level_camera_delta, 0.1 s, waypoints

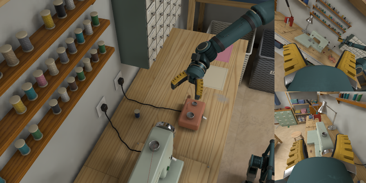R 126 729 653, -52 24 -82, -86 -12 50, 69. L 662 666 162, -98 7 19, 14 -41 90, 87. Camera 1172, -5 74 67, 100 7 0

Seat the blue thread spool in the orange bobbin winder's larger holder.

R480540530505524485492 L500500500500500500501
